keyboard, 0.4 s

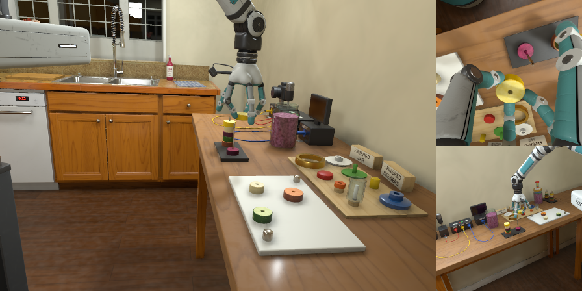R 83 185 931, 0 100 0, 88 0 47, 37, tips 0 -25 146, 94 -30 143, 16 23 146, -15 22 146, -90 -29 145. Camera 341, 2 30 95, 100 -5 0

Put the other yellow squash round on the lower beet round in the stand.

> a17 f2 w39 e2 x15 thumb 0 1 0 index -3 0 2 middle 0 0 -1 ring 1 -1 0
